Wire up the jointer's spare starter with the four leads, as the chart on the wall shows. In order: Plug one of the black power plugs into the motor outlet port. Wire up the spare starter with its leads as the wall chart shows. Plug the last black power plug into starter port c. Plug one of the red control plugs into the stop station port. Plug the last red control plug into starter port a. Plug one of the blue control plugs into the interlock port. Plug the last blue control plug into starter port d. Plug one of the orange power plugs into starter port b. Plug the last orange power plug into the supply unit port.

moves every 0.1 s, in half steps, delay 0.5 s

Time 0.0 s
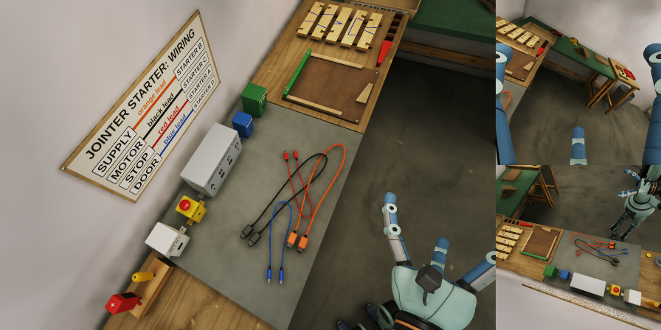C565 R568602265549507587587500451142t500418647i571541647m429541647e613569179

hold
B501499502
B505495506
B510491513
B515486519
B520482526
B524478531
B528474537
B531471541
B534469544
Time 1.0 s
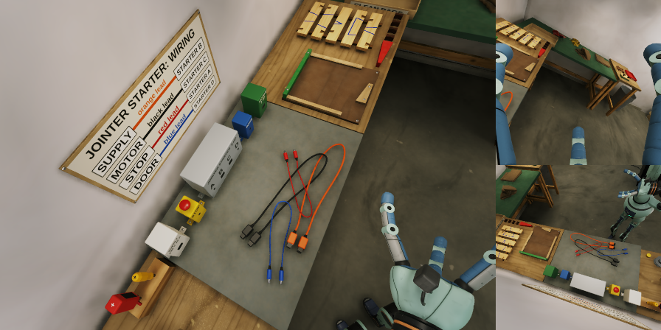C565 R566602267547507588588501453142t500418647i571541647m429541647e614569183

B537468547
B538467549
B540465551
B541464553
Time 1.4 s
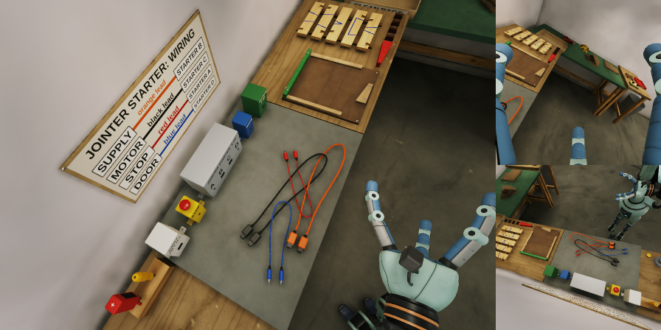C565 R561602275538507592593501462142t500418647i571541647m429541647e617569197

B541464552
B539466550
B538467549
B536468546
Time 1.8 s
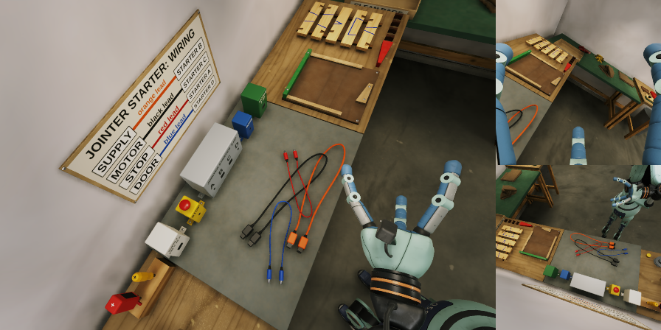C565 R552602285524507597597500476142t500418647i571541647m429541647e618569217

B533470543
B529473539
B526477534
B523480529
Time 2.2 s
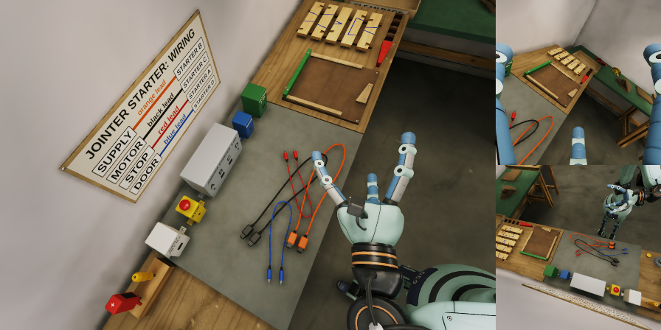C565 R540602295509507599600501491142t500418647i571541647m429541647e616569238

B519483524
B513487518
B508492512
hold
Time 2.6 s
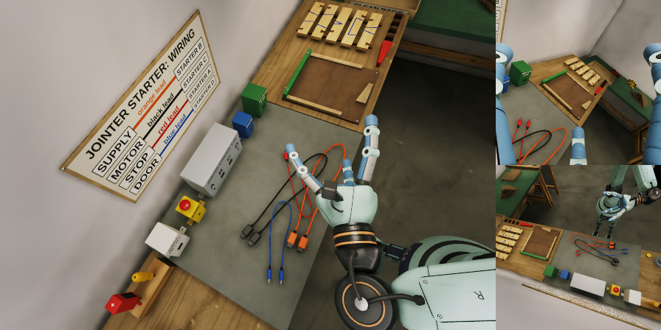C565 R529602302496507600600500504142t500418647i571541647m429541647e613569253

hold
hold
hold
hold
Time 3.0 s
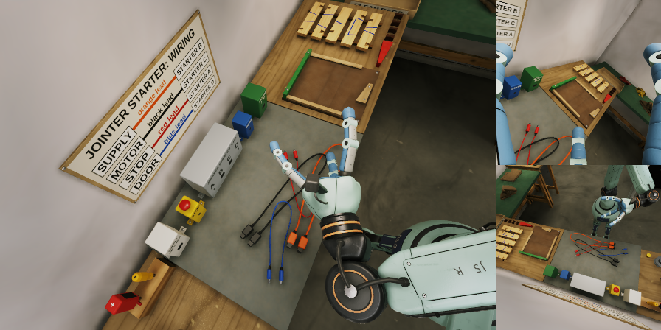C565 R523602305489507599599500511142t500418647i571541647m429541647e610569260

hold
hold
R498502499t500504500i496498500m504498500
R498504499t500512500i490494500m510494500
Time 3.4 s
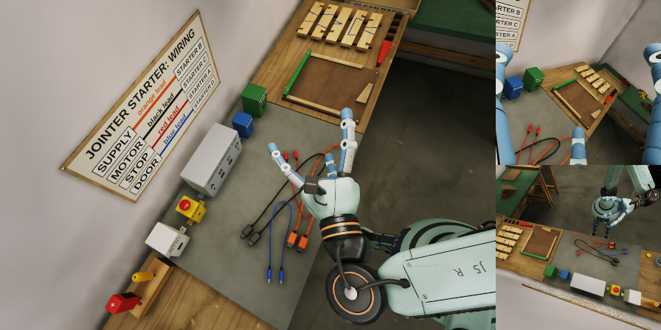C565 R523602304489507599599500511142t500418647i571541647m429541647e610569260

R498504499i490494500m510494500
R500502500t500510499i491495499m509495499
Rt500506500i491495500m509495500
Rt500505500i490495500m510495500
Rt500505500i490494500m510494500
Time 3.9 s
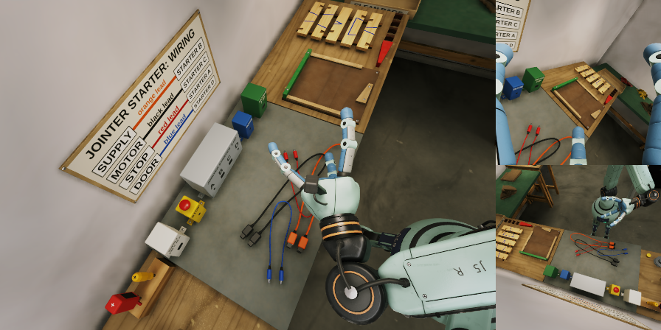C565 R523603304489507599599501511142t500421647i568539647m432539647e610569260

Rt500507500i490494500m510494500
Rt500508500i490494500m510494500
Rt500508500i490494500m510494500
Rt500508500i490494500m510494500
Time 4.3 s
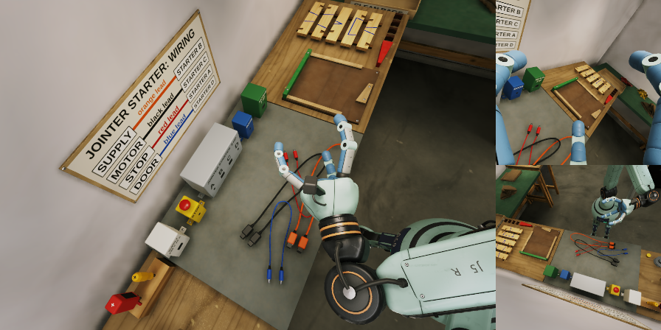C565 R523603304489507599599500511114t500434647i555532647m445532647e610569260

R497500501t500509500i490494500m510494500
R493500503499498504500t500509500i490494500m510494500
R485500507500496510500t500511500i495497500m505497500
R479502510499492516500t500512500i496498500m504498500
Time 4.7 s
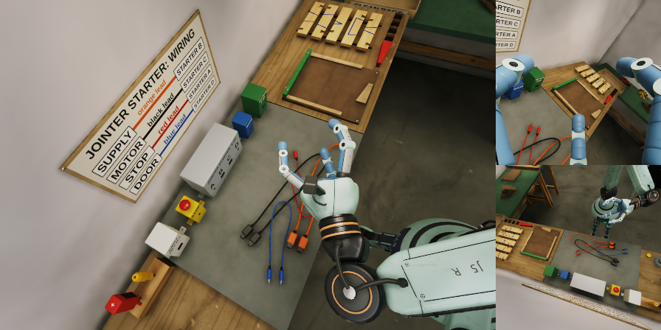C565 R523603304489507599599500511089t500442647i543525647m457525647e610569260

R472502512498490520500t500512500
R466502513497488525500t500508498i487492496m513492496
R460502516497484529500t500504500i499499500m501499500
R453502519494482533500
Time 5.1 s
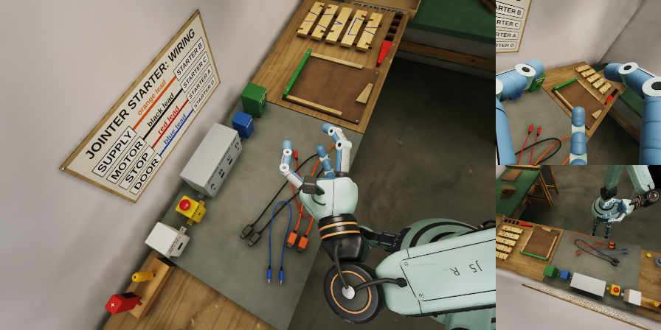C565 R522603304488507599599503512064t500453647i532518647m468518647e609569260

R447504520492480536500
R443506519490478539500
R440508519486474541500
R439508518483472542500
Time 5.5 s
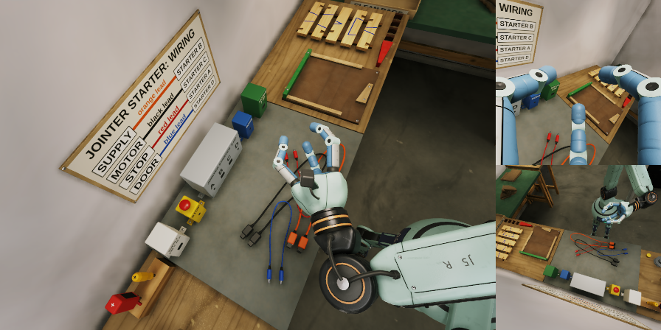C565 R515603307479506598596520519044t500466646i524514645m476514645e608569261

R434512518478470543500
R435516516473470542500
R436522514467470540500
R438528513461468539500
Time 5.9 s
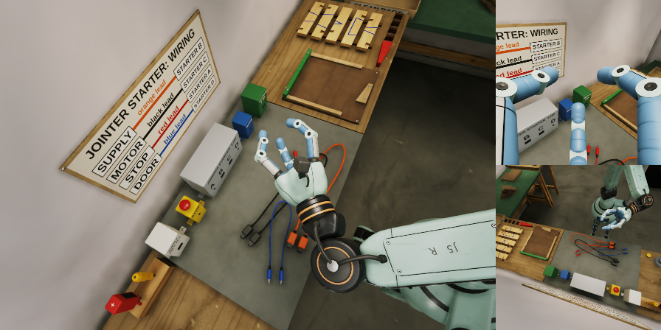C565 R502604311464505593583546530050t500467647i528516647m472516647e606570262

R442536511456468535500
R449544511450470531500
R457552509444474525500
R465562508439478518500
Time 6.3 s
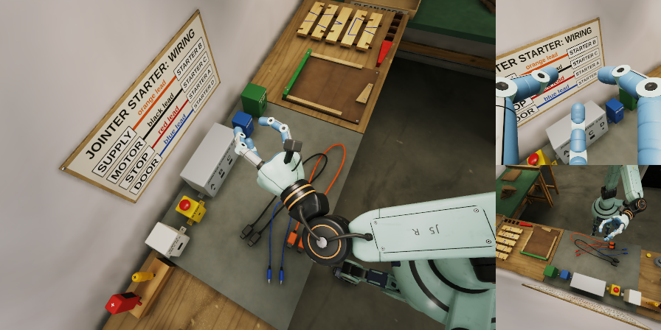C565 R488607314443506582557575534050t500467647i528516647m472516647e604570263

R475572507433482512500
R484582506427488508500
R492588504420498503500
R499596504416506498500
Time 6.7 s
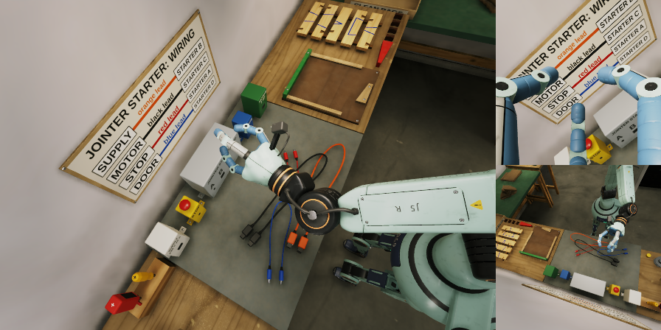C565 R475616316425516564530594513050t500467647i529516647m471516647e601571266

R508598503415512492500
R519596501416520488500
R527594499415526482500
R531594497416534478500
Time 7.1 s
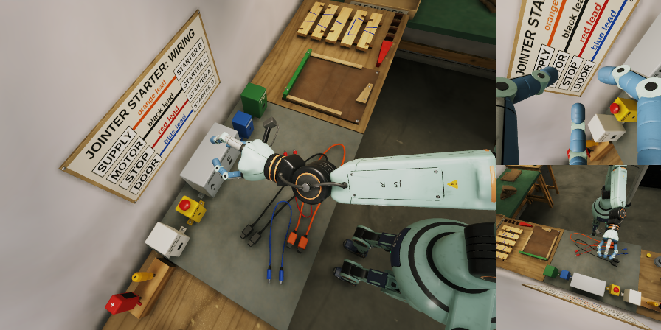C565 R470633317417537542523591466050t500467647i529516647m471516647e598573270

R526588491417540476500
R519582484416544474500
R510576478416548474500
R503570471418552470500
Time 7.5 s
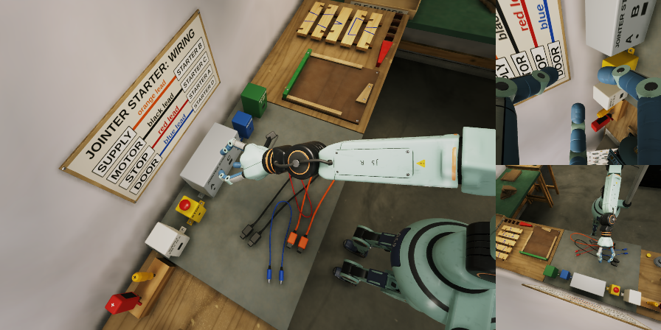C565 R473655317425563520521551416050t500467647i529516647m471516647e592577275

R500564468422552468500
R501556467428550467500
R503550468429548465500
R504542469433544463500
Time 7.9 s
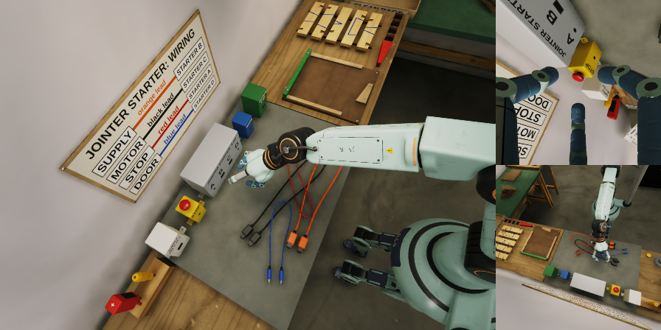C565 R479674314441580495495490401050t500467647i529516647m471516647e583584282

R505538472440542461500
R507532473445538460500
R509526477450534460500
R509522480455530464500
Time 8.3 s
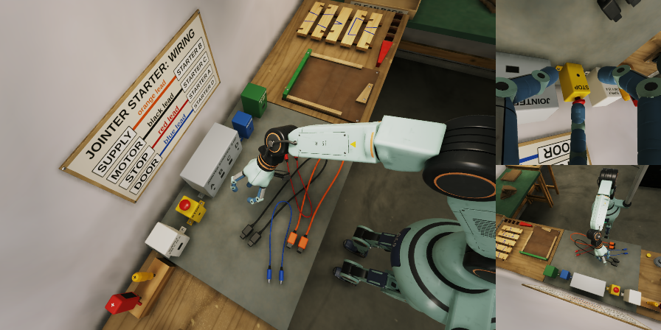C565 R480687306454583468452447431050t500467647i529516647m471516647e574594289

R510520482459528464500
R507516486463524465500
R508512488467520467500
R508510488471516472500
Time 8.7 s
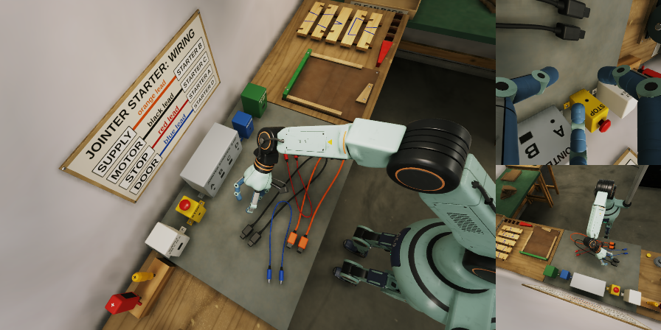C565 R481695299465576445420446475050t500467647i529516647m471516647e567603295

R508508491477512477500
R507506493480510479500
R505504496484508484500
R504504498489506488500
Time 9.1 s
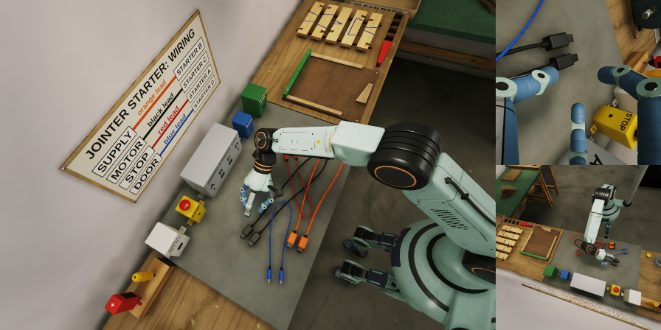C565 R484698295473567431406467506050t500467647i529516647m471516647e563611299

R502502497493504493500
R501500498
R500500500498500499500
hold
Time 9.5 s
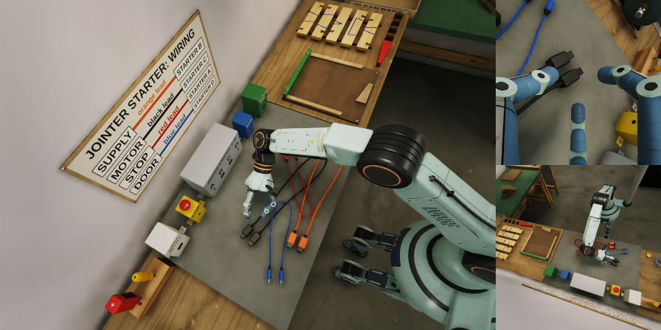C565 R485700293477559422403486519050t500467647i529516647m471516647e561616301

hold
hold
R497512498
R490528493502498501500
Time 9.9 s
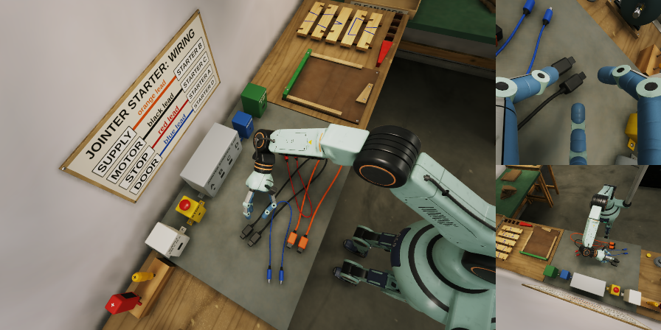C565 R486700293478556420403492521050t500467647i529516647m471516647e561617302

R481552485
R478570480500496500500
R475572480500496500500
R476562481
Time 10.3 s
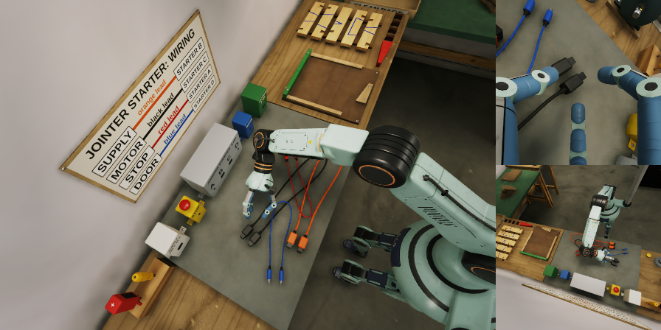C565 R486701293478556420403492521050t500467647i529516647m471516647e561618302

R479544481502498501500
R482530480
R483516483
R486508485500502500500t500506500i494497500m506497500
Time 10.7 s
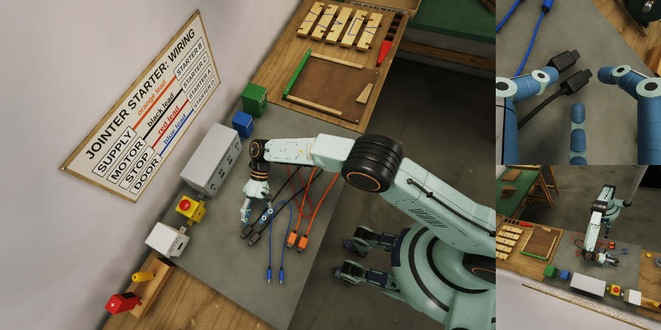C565 R481714289480557420402492518050t500467647i529516647m471516647e555629302

R492506490t500501500i489494500m511494500
R502506494i489494500m511494500
R505506496t500504499i497498499m503498499
Rt500511498i494497497m506497497
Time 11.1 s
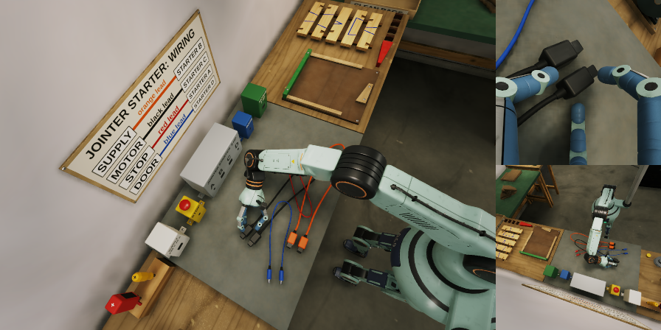C565 R477721285481557420402492517050t500467647i529516647m471516647e552635300

R501502498t500511498
R501500498t500508498i495497497m505497497
Rt500507498i496497498m507493496
Rt500507498i495497498m508492496
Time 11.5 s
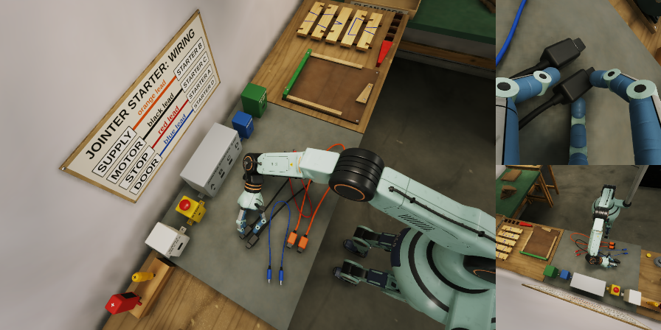C565 R477723283480557420402492518033t500469647i519511647m481511647e551636299

R500494500t500508498i495498498m509491495
R500488500t500508497i494498497m510490494
R500478500t500510497i494498498m511489494
R500470500t500511496i494498498m513488493
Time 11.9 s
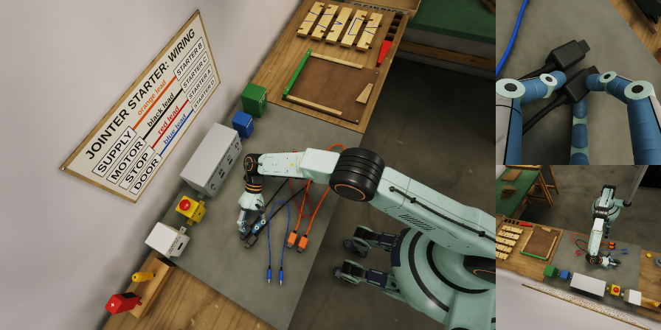C565 R477723283480557420402492518025t500476646i515508644m483513646e551635299

R500468500
R500474500t500511495i494498497m515486490
R500484500t500512495i493497497m516485490
Rt500513494i492497496m517485488
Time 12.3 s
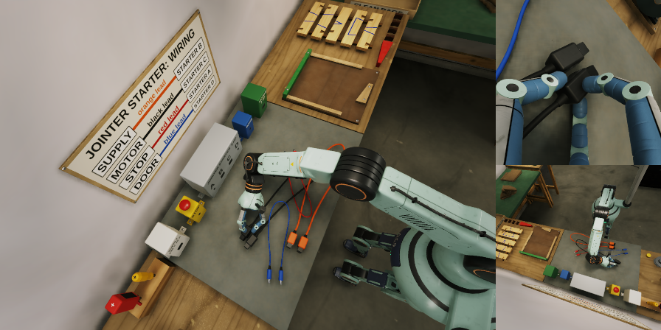C565 R477720283480557420402491518021t500478646i511507642m483512646e552633299

Rt500514494i492497496m518484488
Ri491497495m519484487
R501498503m519483487
R502490511504502501500
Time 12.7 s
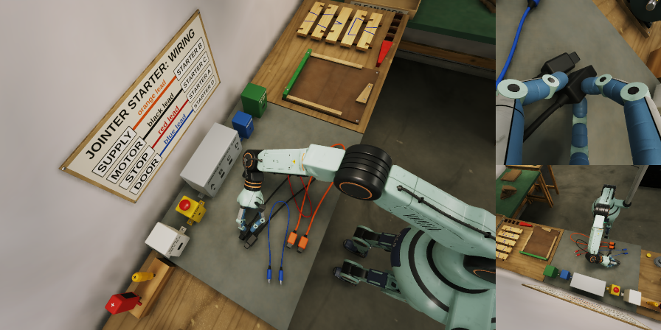C565 R477715283480557420402492518020t500479646i510507642m483512646e553630299

R506476523510506502500i493497497
R513458541518510505500
R518446559522514508500
R521446568523514509500
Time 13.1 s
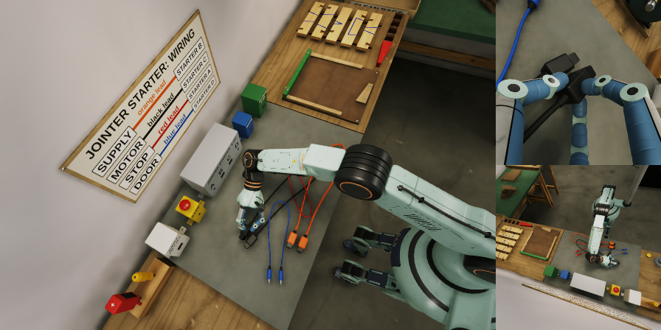C565 R477714283480557420402492518019t500479646i508507642m483512646e553630299

R522452574521516512500
R526464579519516515500t499514494i494498497m519482486
R529476581520518516500
R531486582521518519500t499510496i501503501m513485491
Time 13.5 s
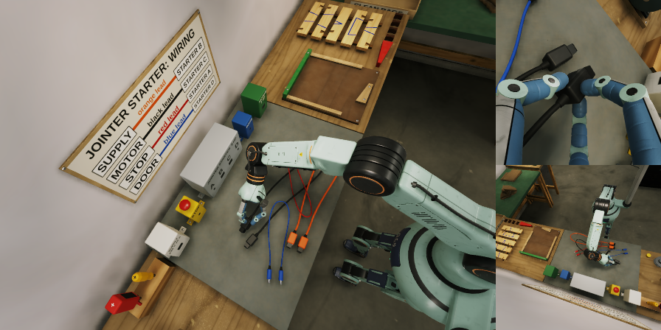C565 R479707292472565429404485524019t500479646i508507642m483512646e559618299

R530492579521520522500t499510496m513486491
R529496574524520522500t499510496i502503501m515485490
R528494568527520521500t499510496i500501501
R526494564528520519500
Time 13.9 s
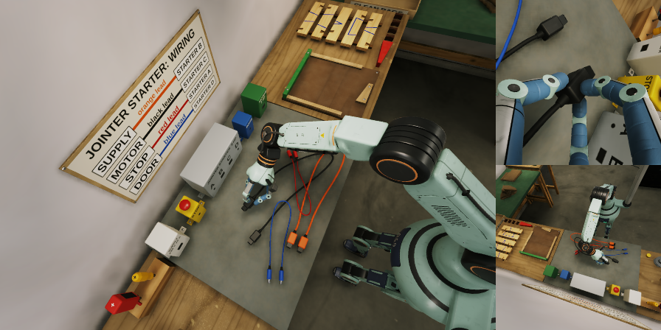C565 R484699309457570443410471532019t500479646i508507642m483512646e569606301

R523496558529518518500t499510495i498499499m515484489
R523498555531518514500t499511495
R521496554531520512500t499512495i497498498m516483488
R521496554532520510500t499513495i496497498m517483488
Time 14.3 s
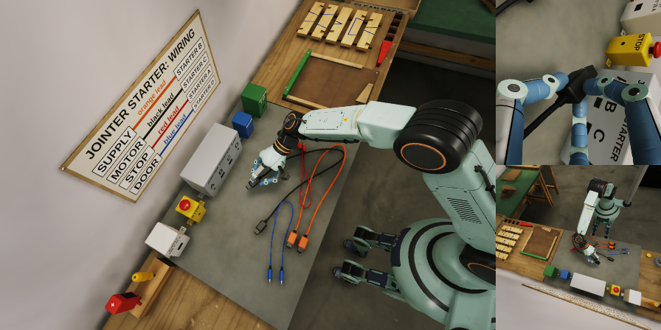C565 R489697326438569463422450538021t500479646i510510643m483512646e577598303

R521498554533520506500t499514494i494496497m519482486
R520498555534520504500t499515493i493495496m520482485
R521498558533520501500t499515493m519482486
R521500558533520498500t499515493i494496497m518482486
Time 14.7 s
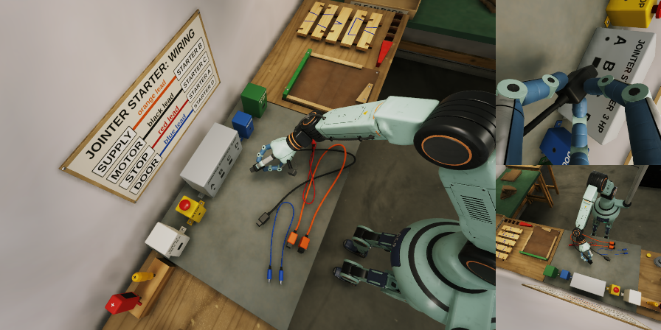C565 R494696339426566488434433535021t500478646i510510643m483512646e583593301

R520502562532520496500t499515494i495497498m518483487
R521504568532522493500t499515493
R522506576531524490500t499515493i496497498
R522508584530522489500t499515493
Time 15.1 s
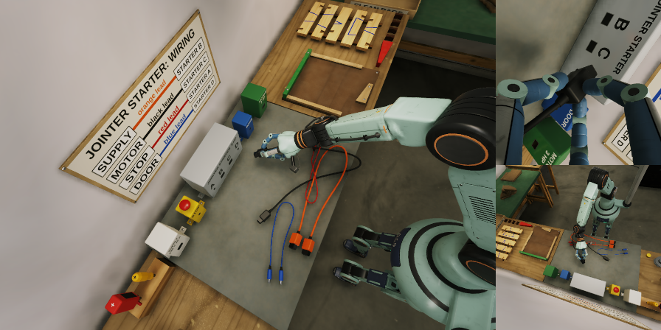C565 R498696352424563515442423526020t500479646i509509643m483511646e585591300

R524510592528522488500t499515493
R524512599528524488500t499515493
R525514600527524489500t499515493
R526514606526522491500t499515493
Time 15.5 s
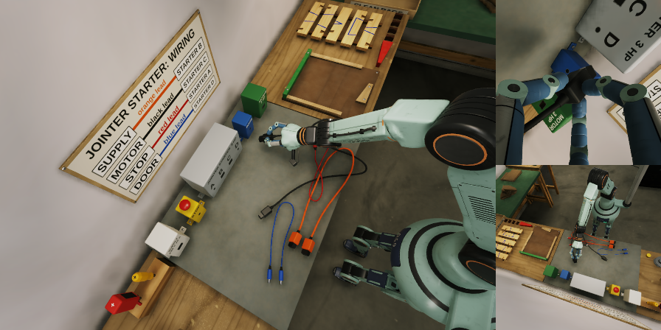C565 R503697368431560541441421517020t500479646i508508643m483511646e584592301

R524518602525520495500t499515493m518482487
R512540581527518499500t499515493i497498498
R499562558528518502500t499515493m517483487
R488560531523514502500t499515493
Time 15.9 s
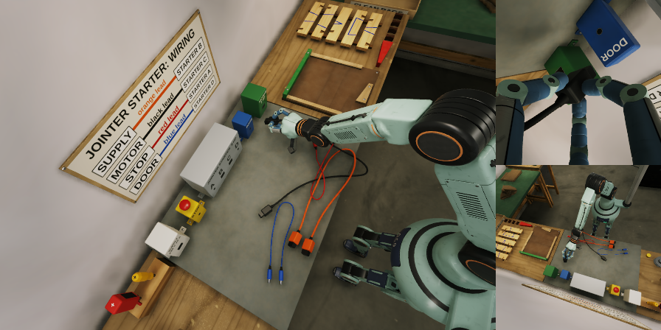C565 R509700389445555563437423512020t500479646i508508643m483511646e580599307

R489540512518508503500t499515493
R493520503510504502500t499515493m517482487
Rt499515493
Rt499515493i498498499
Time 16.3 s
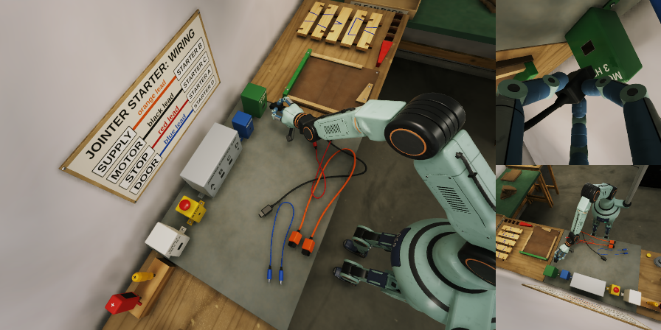C565 R512708407455543578437423506020t500479646i508508643m483511646e575613315

R500500500t499515493
Rt499515493
Rt499515493
Rt499515493i498499499
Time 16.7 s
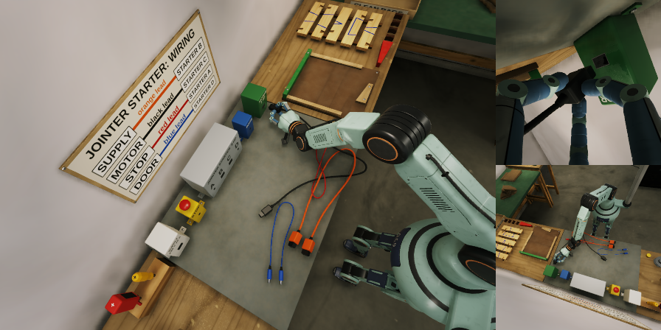C565 R510714409458536583438421503019t500479646i508508643m483511646e571621317

R497500501t499515493
R491502503498498499500t499515493
R481502506498496499500t499515493
R474502509501496498500t499515493
